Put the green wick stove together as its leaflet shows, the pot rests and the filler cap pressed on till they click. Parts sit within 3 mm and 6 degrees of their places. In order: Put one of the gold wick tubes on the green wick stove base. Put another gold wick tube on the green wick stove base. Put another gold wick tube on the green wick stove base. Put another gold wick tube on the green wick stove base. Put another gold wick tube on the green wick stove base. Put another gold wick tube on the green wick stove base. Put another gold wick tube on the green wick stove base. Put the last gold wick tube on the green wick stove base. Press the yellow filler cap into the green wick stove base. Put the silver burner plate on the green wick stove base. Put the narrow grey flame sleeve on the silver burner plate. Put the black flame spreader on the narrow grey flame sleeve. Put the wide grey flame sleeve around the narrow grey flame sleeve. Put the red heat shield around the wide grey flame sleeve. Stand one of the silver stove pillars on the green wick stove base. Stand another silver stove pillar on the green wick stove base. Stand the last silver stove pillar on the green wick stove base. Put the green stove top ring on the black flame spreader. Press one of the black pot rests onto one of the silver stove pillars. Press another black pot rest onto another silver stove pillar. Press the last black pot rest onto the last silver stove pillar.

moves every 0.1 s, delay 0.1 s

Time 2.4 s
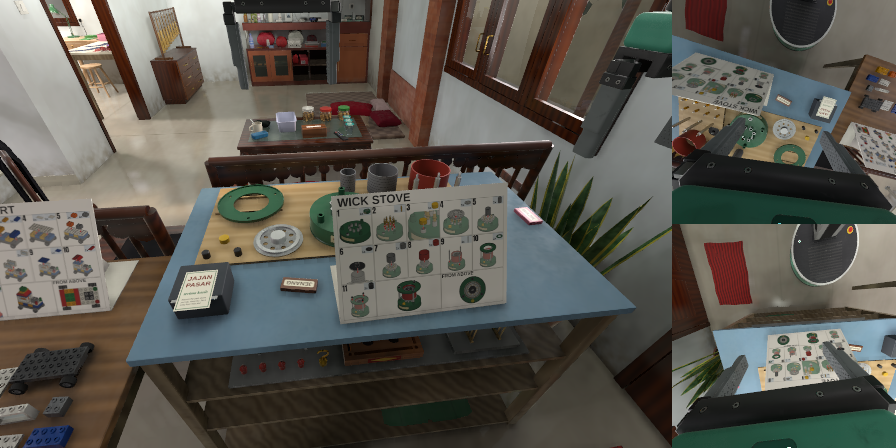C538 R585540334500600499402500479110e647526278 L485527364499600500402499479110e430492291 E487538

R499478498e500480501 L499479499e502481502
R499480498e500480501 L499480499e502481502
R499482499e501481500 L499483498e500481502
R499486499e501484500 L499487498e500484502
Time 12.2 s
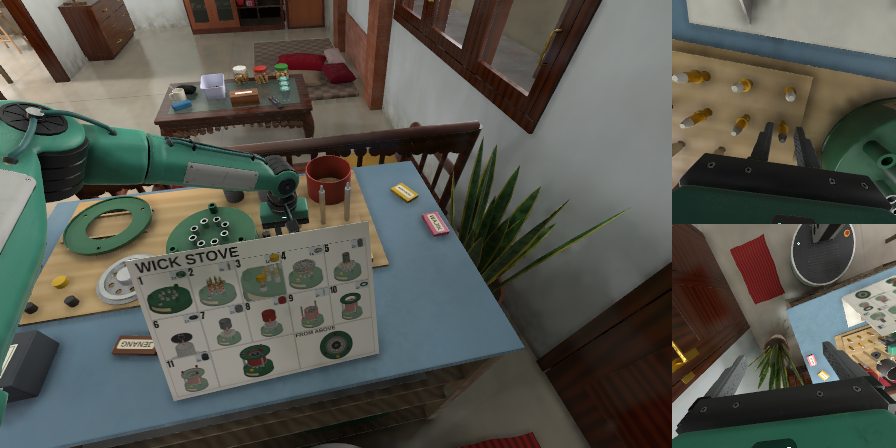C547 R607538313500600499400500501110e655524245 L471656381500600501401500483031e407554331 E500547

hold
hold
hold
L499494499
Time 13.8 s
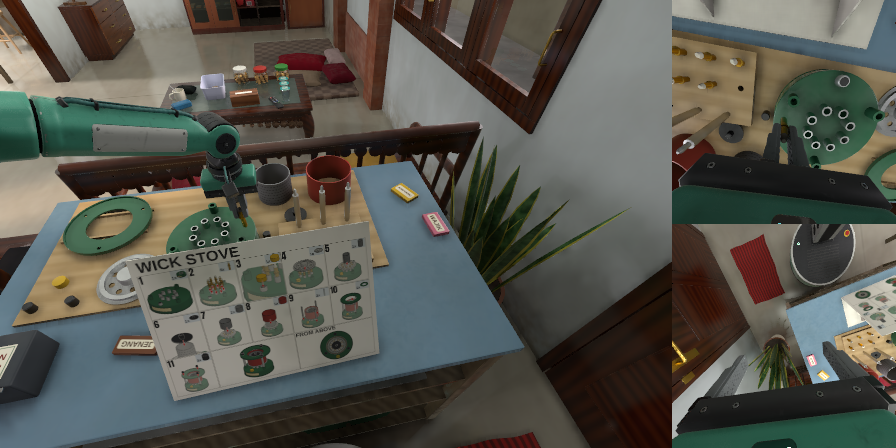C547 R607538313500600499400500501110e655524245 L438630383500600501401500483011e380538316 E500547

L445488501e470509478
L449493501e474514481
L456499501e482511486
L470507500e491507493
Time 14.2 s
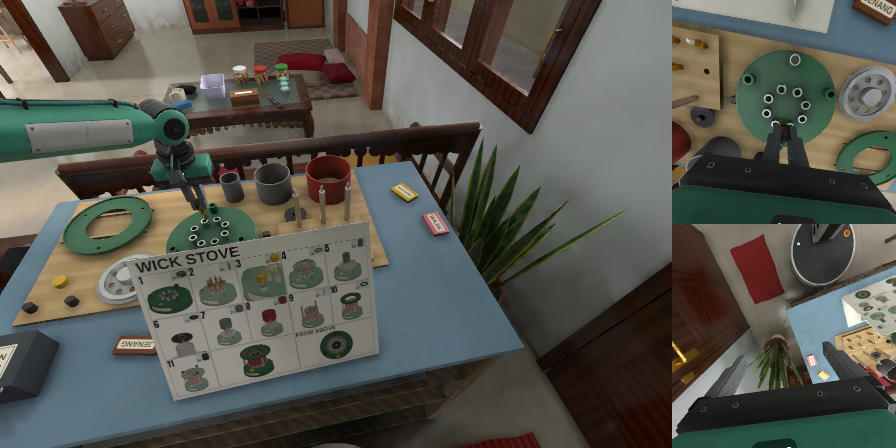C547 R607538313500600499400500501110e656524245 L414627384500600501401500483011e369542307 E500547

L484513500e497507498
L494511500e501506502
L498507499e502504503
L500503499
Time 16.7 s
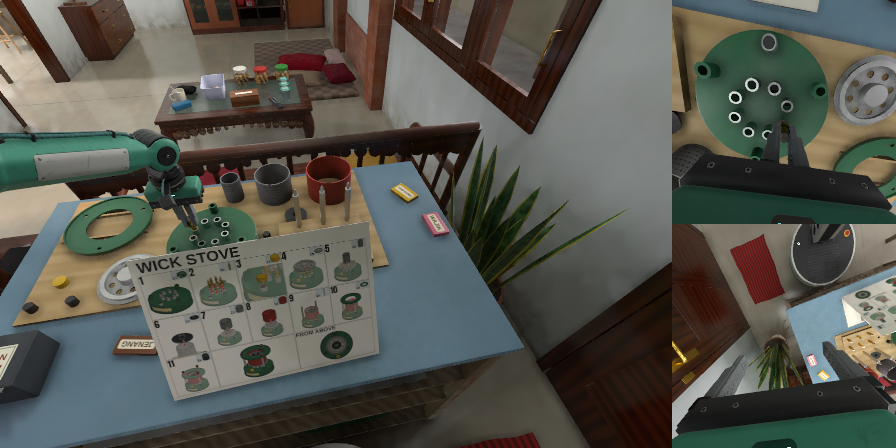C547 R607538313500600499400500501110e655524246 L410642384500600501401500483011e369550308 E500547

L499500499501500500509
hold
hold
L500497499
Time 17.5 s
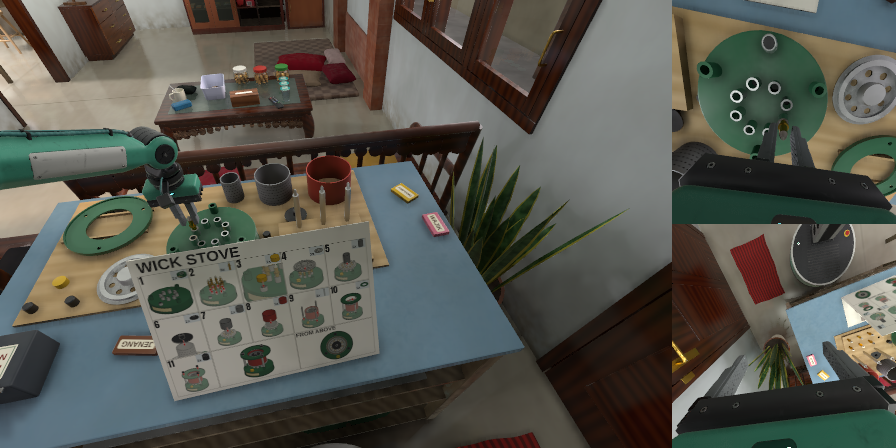C547 R607538313500600499400500501110e655524245 L410638384500600502401500483020e368546307 E500547

L508476497500496500500
L518477495500492500500
L531480491499488500500e510487507
L543484489500485500511e515486511
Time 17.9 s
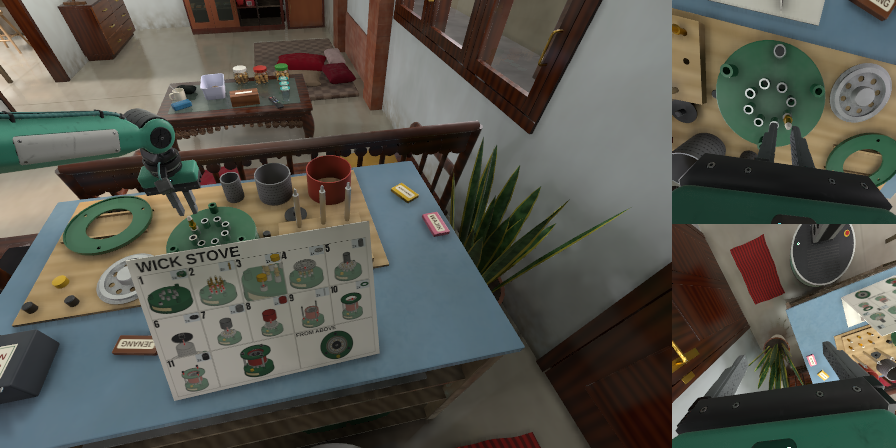C547 R607538313500600499400500501110e655524245 L418628382500600501404500472020e370542307 E500547

L550489487500483500500e518487513
L552493486500483499500e521491516
L552496486500483499500e523493517
L552498486500483499500e526494518
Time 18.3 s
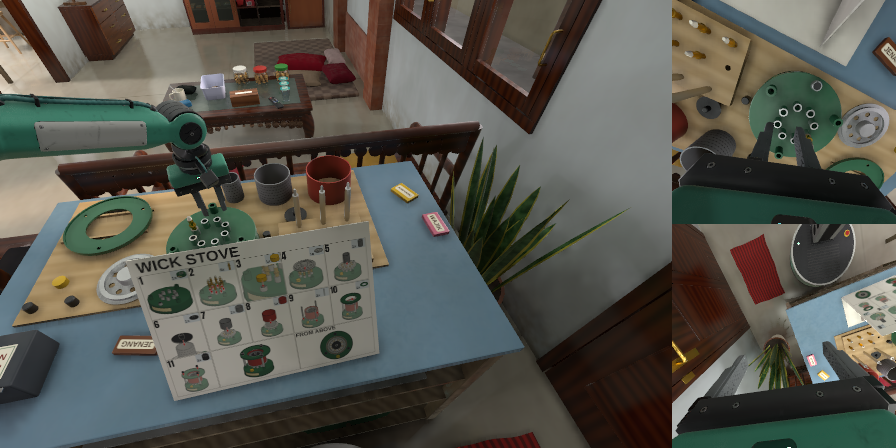C547 R607538313500600499400500501110e655524245 L439625376500600502414501449031e378537313 E500547

L552500485500483499500e529495519
L552503486500483499500e532497520
L551507486500483499500e534499520
L547511487500484500500
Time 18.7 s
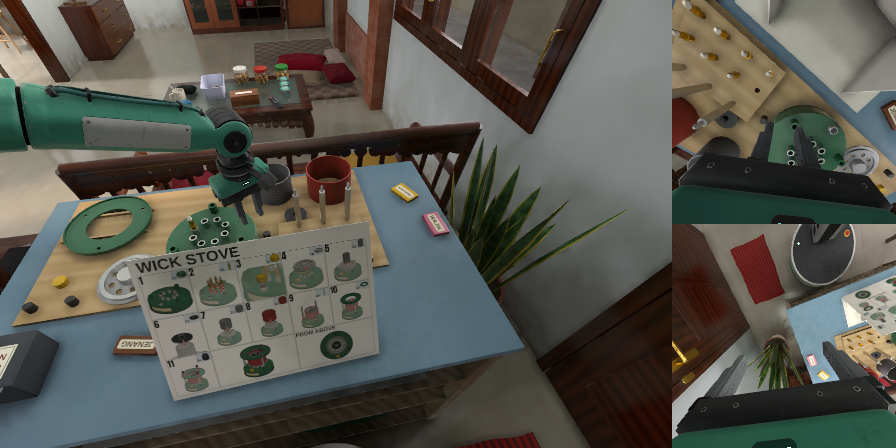C547 R607538313500600499400500501110e655524245 L459626371500600502428501431031e391534321 E500547

L536515489500486500500
L524519492500489499500
L511525496500494499500
L502529498e509516507
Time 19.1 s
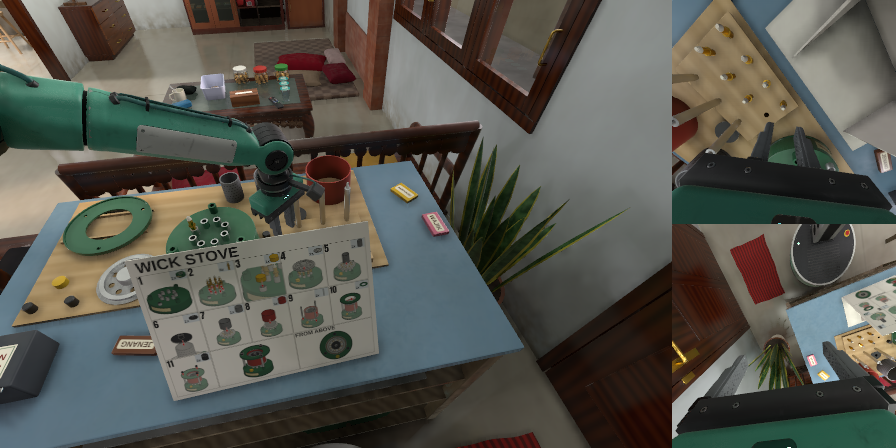C547 R607538313500600499400500501110e655524245 L473633367500600501442501419031e400538326 E500547

L498527499e506514505
L499522499
L500514499
L499507499
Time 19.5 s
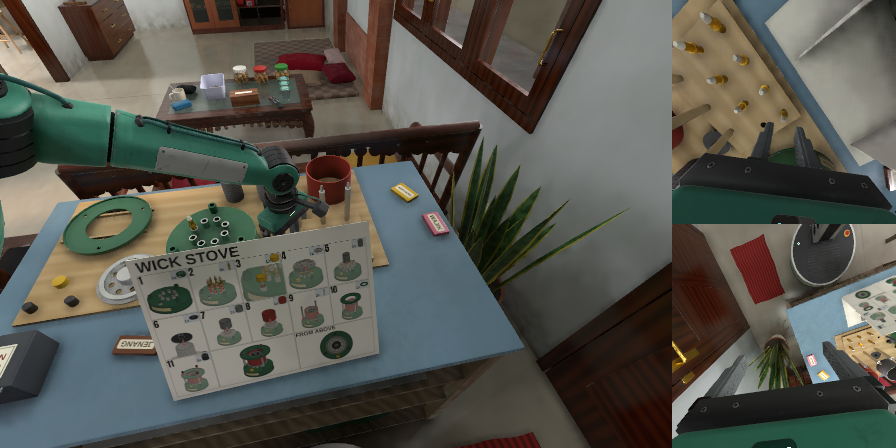C547 R607538313500600499400500501110e655524245 L474644367500600501442501418031e402543328 E500547

L499502499
hold
hold
hold
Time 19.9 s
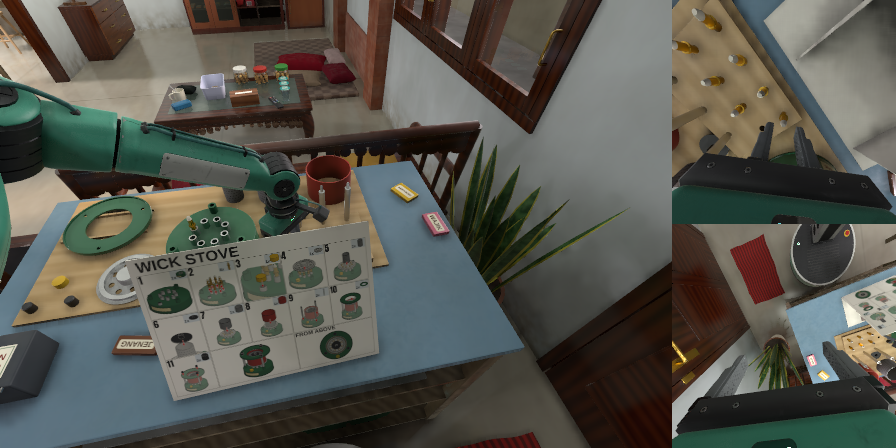C547 R607538313500600499400500501110e655524245 L474645367500600501442501418031e402544328 E500547

hold
hold
L498499499
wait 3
L498507500
L498515500
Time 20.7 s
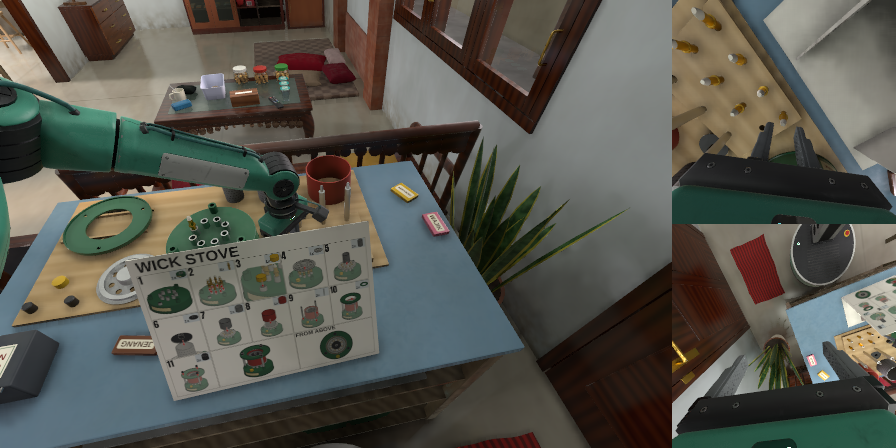C547 R607538313500600499400500501110e655523245 L473645367500600501442501418031e402545328 E500547

L498521500
L499522499
L499517499e505511503
L499510499e504506502
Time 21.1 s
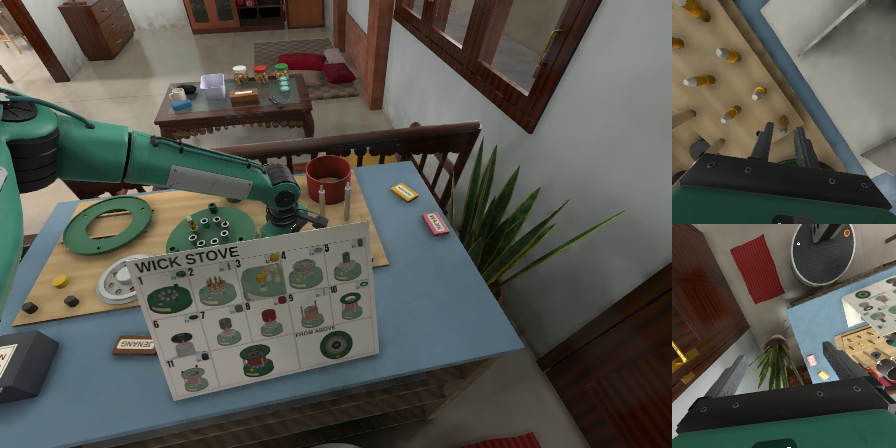C547 R607538313500600499400500501110e655523245 L473655367500600501442501418031e404550329 E500547

Le503501501
L499501498
hold
L499499499500500500469
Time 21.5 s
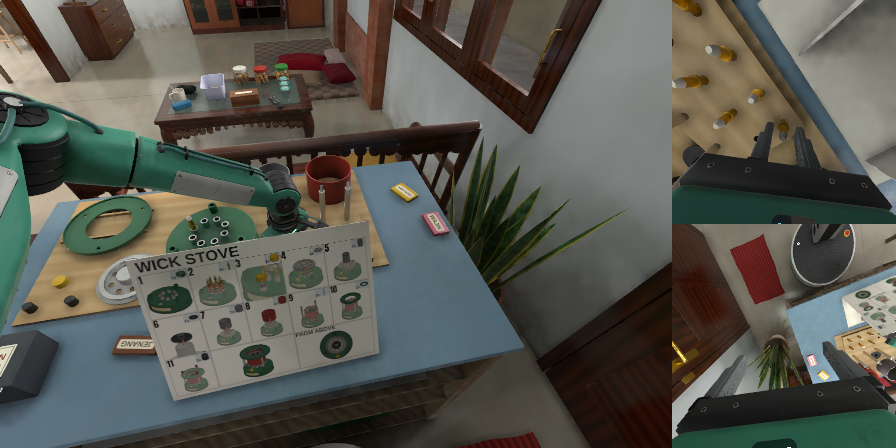C547 R607538313500600499400500501110e655523245 L473656367500600501442501418031e404550330 E500547

hold
hold
hold
L499498499
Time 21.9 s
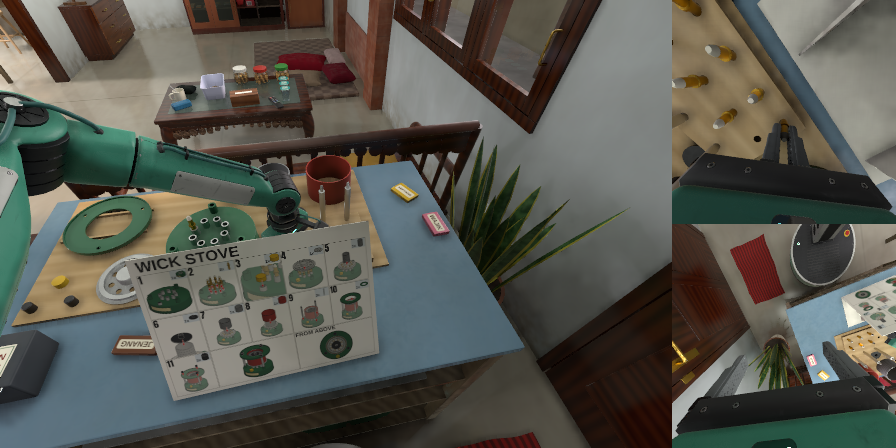C547 R607538313500600499400500501110e655523245 L473656367500600501442501418011e404550330 E500547

L499494499
L499489499
L499484499
L499480499
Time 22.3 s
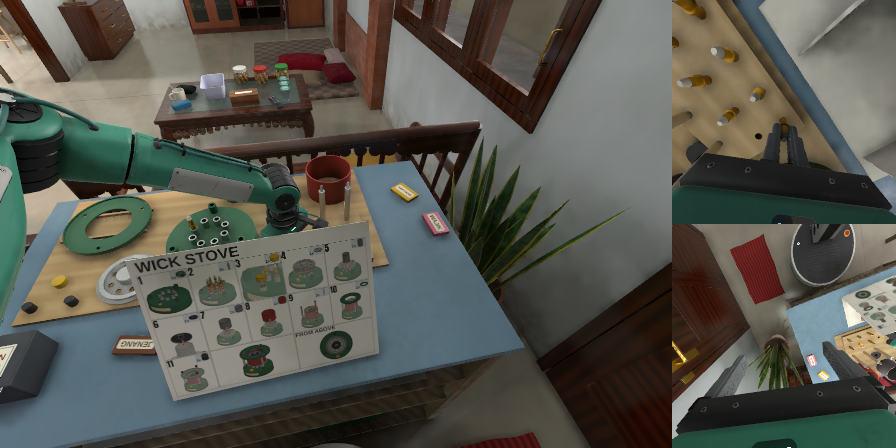C547 R607538313500600499400500501110e655523245 L473651367500600501442501418011e403548329 E500547

L499472499
L499464500e494480495
L499460499e496478495
L499462499e495480494
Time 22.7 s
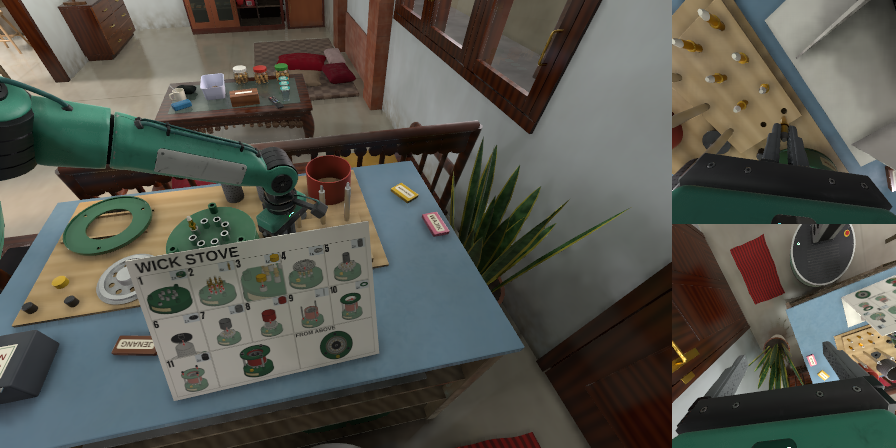C547 R607538313500600499400500501110e655524245 L473637367500600501442501419011e400540327 E500547

L492468500500504500500e491486493
L482474502500508500500e485490491
L467479503500513500500e474494486
L455483505500516500500e468496482
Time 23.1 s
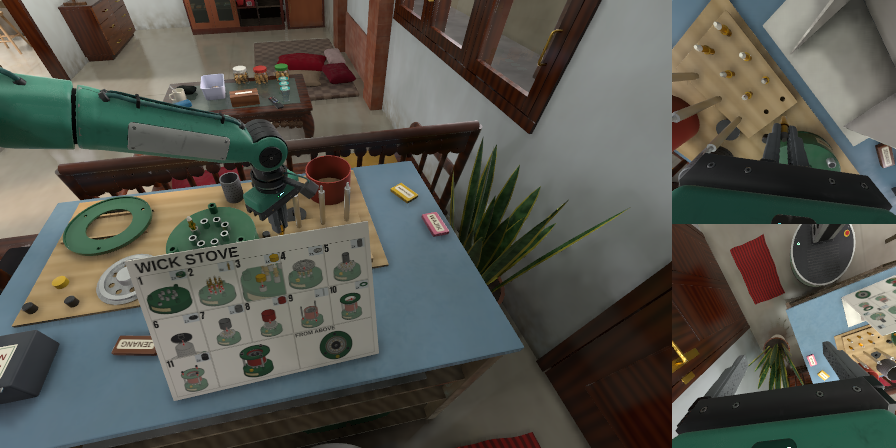C547 R607538313500600499400500501110e655524245 L463626369500600502431501428011e393535322 E500547

L448487506500517500500e466500480
L445490506500518500500e466504479
L444494506500518501500e469504479
L444497506500518501500e472507480
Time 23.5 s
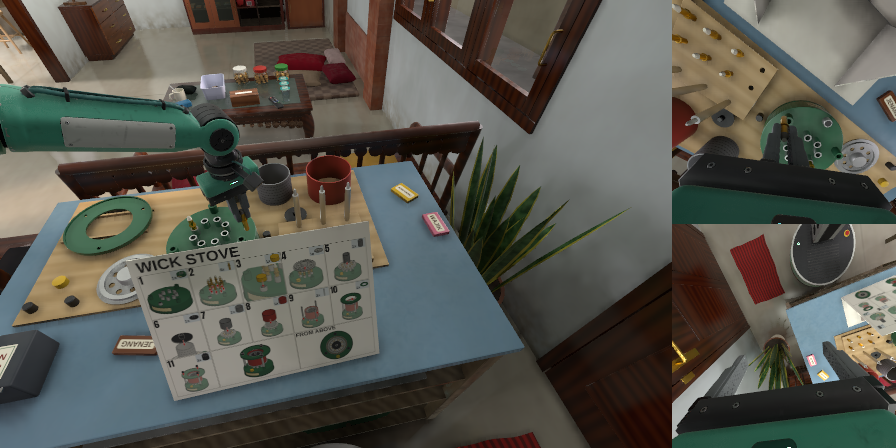C547 R607538313500600499400500501110e655524245 L440623372500600501414501449011e378535313 E500547

L444500506500519501500e473510480
L445503506500519501500e476508480
L449507505500517501500e481510484
L456511504500515500500e485510487
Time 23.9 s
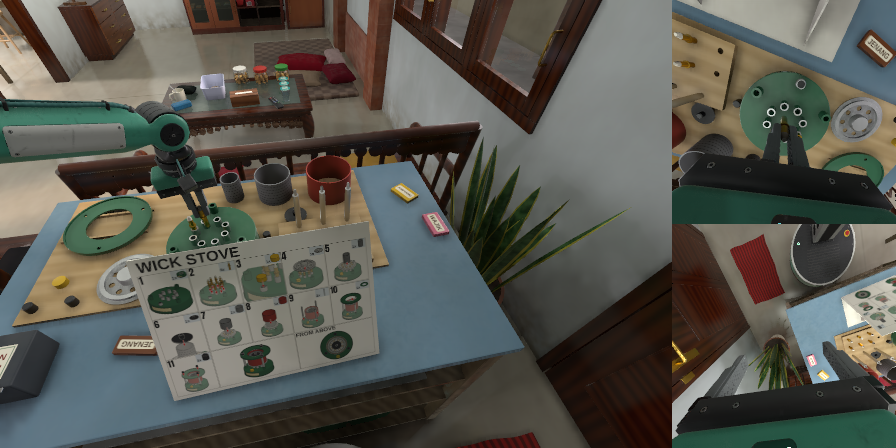C547 R607538313500600499400500501110e655524245 L420624375500600501404500471011e367539304 E500547

L470515503500512500500e492510494
L484516501500508501500
L494513500
L499507499
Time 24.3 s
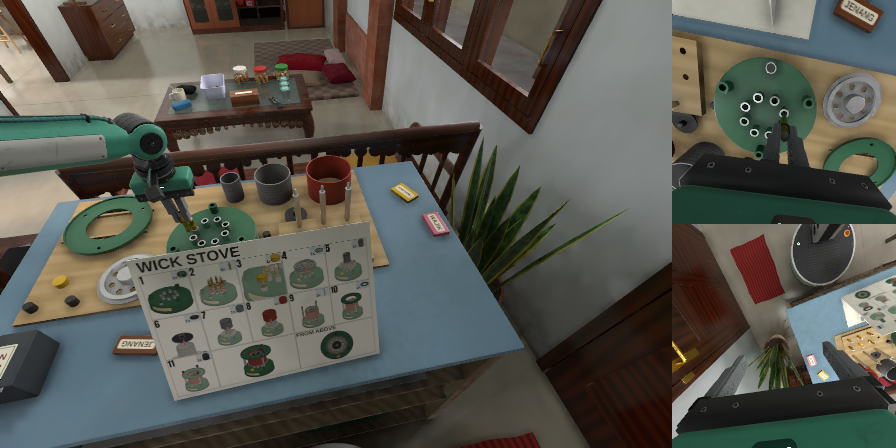C547 R607538313500600499400500501110e655524245 L411631376500600501401500483011e364542302 E500547

L500502499
hold
hold
hold
L500506500
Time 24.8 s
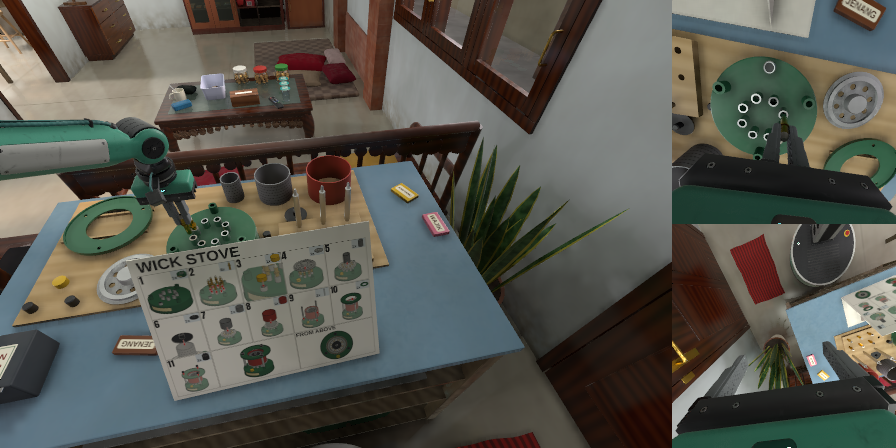C547 R607538313500600499400500501110e655524245 L411632376500600501402500483011e364543303 E500547

L500511500
L500512499
L500509499501501499500
L500509499
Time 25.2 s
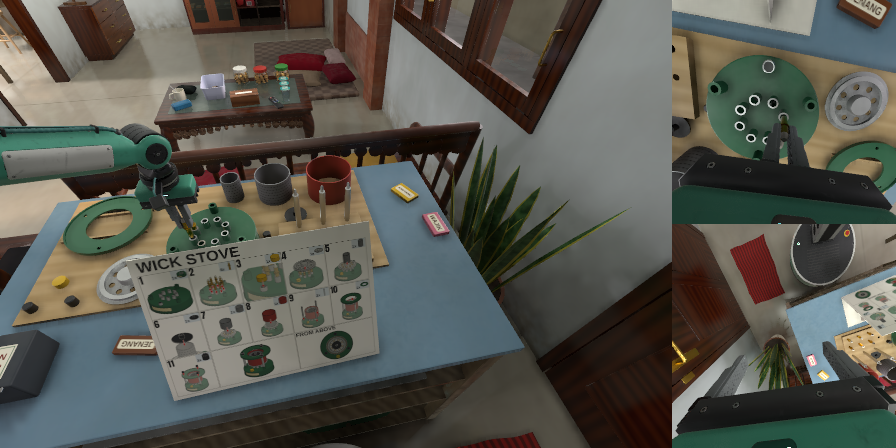C547 R607538313500600499400500501110e655524245 L411636377500600501401500483011e365545303 E500547

L499511498500500500500
L500511499
L500509499
L500505499
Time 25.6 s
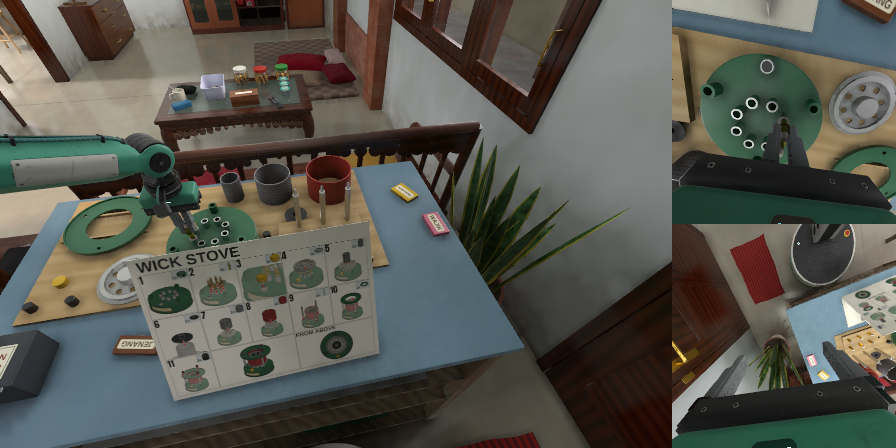C547 R607538313500600499400500501110e655524245 L411641377500600501401500483011e365548304 E500547

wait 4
L500500499
hold
hold
L500500499500500500510
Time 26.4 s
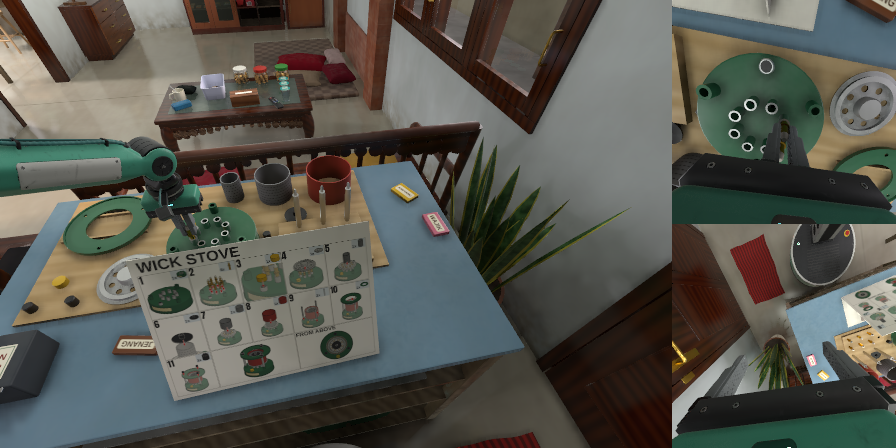C547 R607538313500600499400500501110e655524246 L411642377500600501401500483011e365548305 E500547

L500500499500500500509
hold
hold
L500496499
L500491499
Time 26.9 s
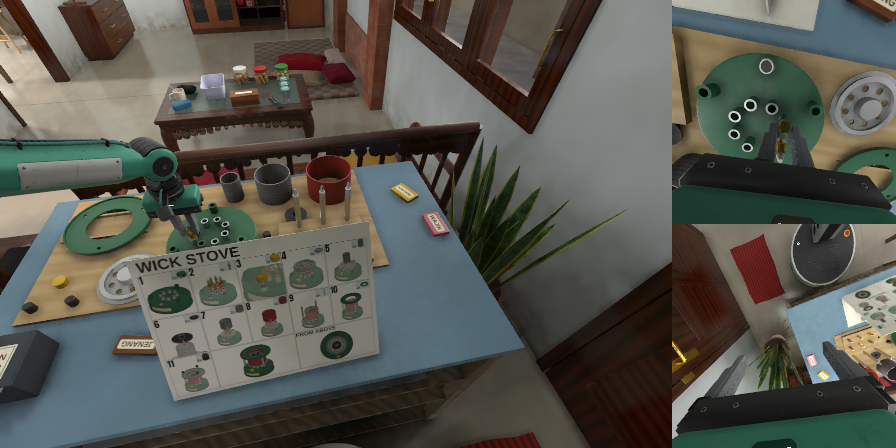C547 R607538313500600499400500501110e655524245 L412642377500600501401500483020e365548305 E500547

L499484499e500493499
L499479499e499489497
L504477499e501490499
L512480500e505491503
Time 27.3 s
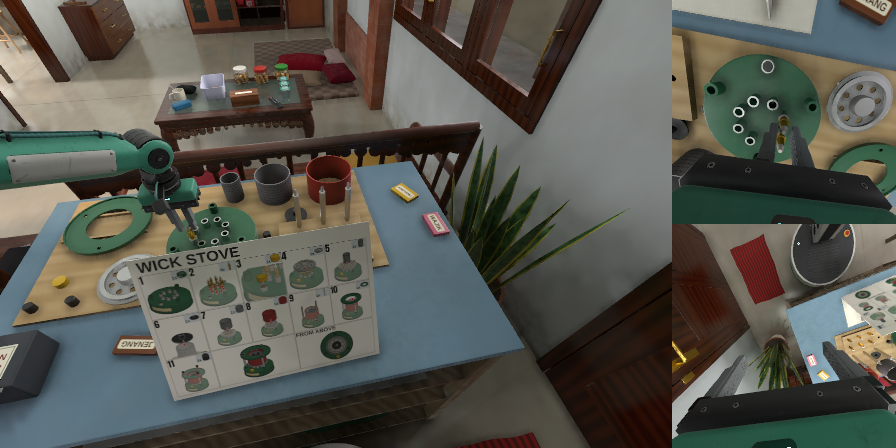C547 R607538313500600499400500501110e655524245 L412635377500600501401500483020e365544303 E500547

L523486502e511494510
L536493503e519495518
L546500504500500500511e525497523
L552505505e531500527
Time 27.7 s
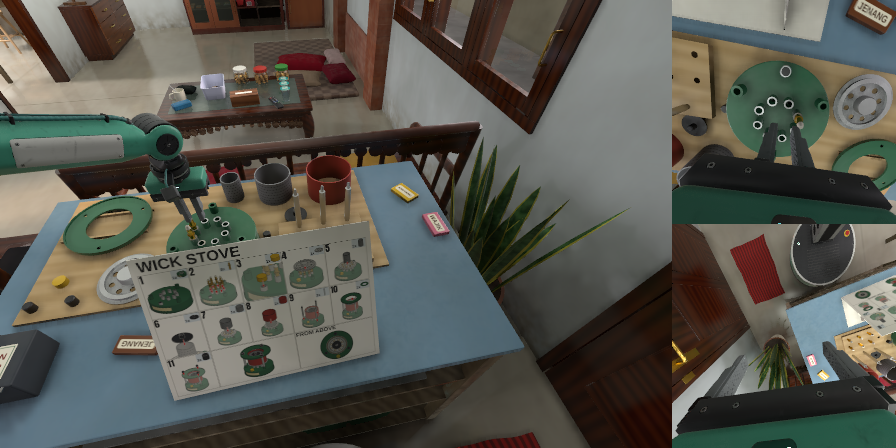C547 R607538313500600499400500501110e655523246 L424630378500600501401500483020e372541310 E500547

L553508504
L553510504
L552511504e536507525
L551512504e538509524
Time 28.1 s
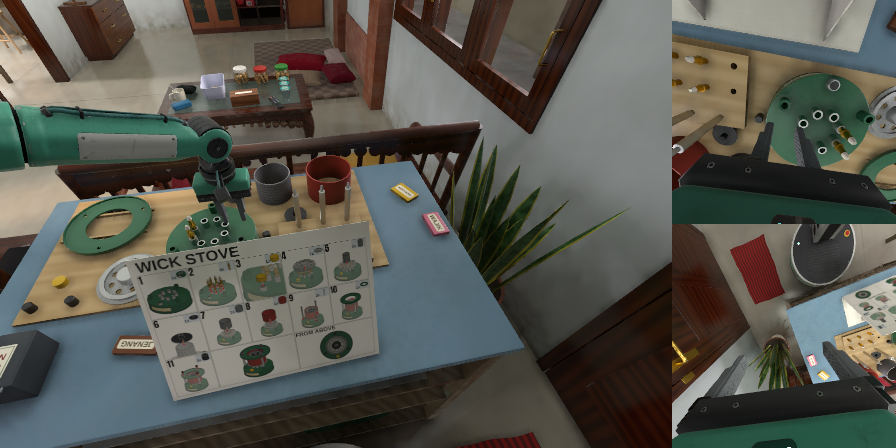C547 R607538313500600499400500501110e655524245 L449635380500600501401500483031e387543321 E500547

L551513505e541510523
L551514504e542511521
L549513504e541511518
L545513504e539513515
